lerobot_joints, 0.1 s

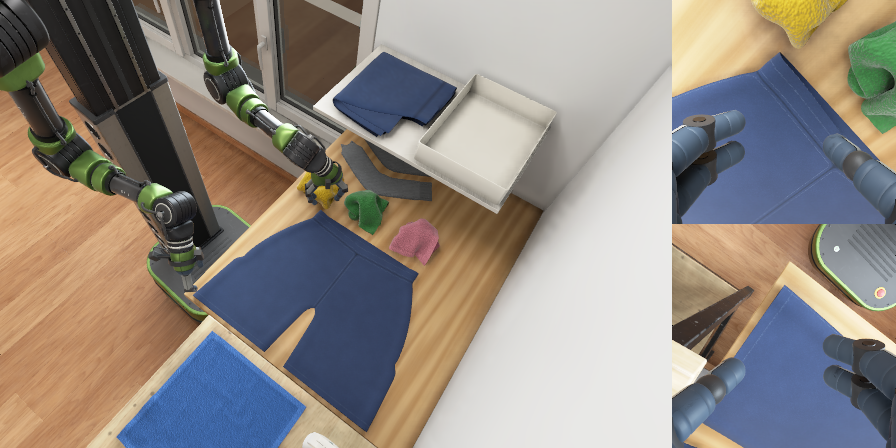R joints -13 -18 114 -34 -75 -120, 387 -212 157, -1 0 -100, -71 70 0, 53, tips 0 -35 146, 12 34 147, -12 34 147. L joints -8 -4 102 -33 -74 -124, 484 221 158, 0 0 -100, 70 71 0, 53, tips 0 35 145, 12 -34 147, -12 -34 147. Torso joints 807. Base. Camera 949 -368 1241, -30 42 -85, 76 64 5
{"right_j1.pos": -12.8, "right_j2.pos": -18.3, "right_j3.pos": 114.5, "right_j4.pos": -34.0, "right_j5.pos": -75.0, "right_j6.pos": -119.8, "right_grip.pos": 42, "right_thumb_x.pos": 0.0, "right_thumb_y.pos": -35.4, "right_thumb_z.pos": 145.6, "right_index_x.pos": 11.5, "right_index_y.pos": 34.3, "right_index_z.pos": 146.8, "right_middle_x.pos": -11.5, "right_middle_y.pos": 34.3, "right_middle_z.pos": 146.8, "left_j1.pos": -8.2, "left_j2.pos": -3.9, "left_j3.pos": 101.7, "left_j4.pos": -32.6, "left_j5.pos": -74.0, "left_j6.pos": -124.0, "left_grip.pos": 42, "left_thumb_x.pos": 0.0, "left_thumb_y.pos": 35.5, "left_thumb_z.pos": 145.4, "left_index_x.pos": 11.5, "left_index_y.pos": -34.2, "left_index_z.pos": 146.8, "left_middle_x.pos": -11.5, "left_middle_y.pos": -34.2, "left_middle_z.pos": 146.8, "t1.pos": 807.2, "forward.pos": 0.0, "left.pos": 0.0, "turn_left.pos": 0.0}

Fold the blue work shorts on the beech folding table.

{"right_j1.pos": -12.7, "right_j2.pos": -18.3, "right_j3.pos": 114.2, "right_j4.pos": -34.0, "right_j5.pos": -74.8, "right_j6.pos": -119.7, "right_grip.pos": 41, "right_thumb_x.pos": 0.0, "right_thumb_y.pos": -35.1, "right_thumb_z.pos": 145.6, "right_index_x.pos": 11.5, "right_index_y.pos": 34.5, "right_index_z.pos": 147.1, "right_middle_x.pos": -11.5, "right_middle_y.pos": 34.5, "right_middle_z.pos": 147.1, "left_j1.pos": -8.2, "left_j2.pos": -3.9, "left_j3.pos": 101.5, "left_j4.pos": -32.6, "left_j5.pos": -73.8, "left_j6.pos": -123.9, "left_grip.pos": 42, "left_thumb_x.pos": 0.0, "left_thumb_y.pos": 35.8, "left_thumb_z.pos": 145.4, "left_index_x.pos": 11.5, "left_index_y.pos": -34.5, "left_index_z.pos": 146.8, "left_middle_x.pos": -11.5, "left_middle_y.pos": -34.5, "left_middle_z.pos": 146.8, "t1.pos": 807.1, "forward.pos": 0.2, "left.pos": -0.2, "turn_left.pos": 0.0}
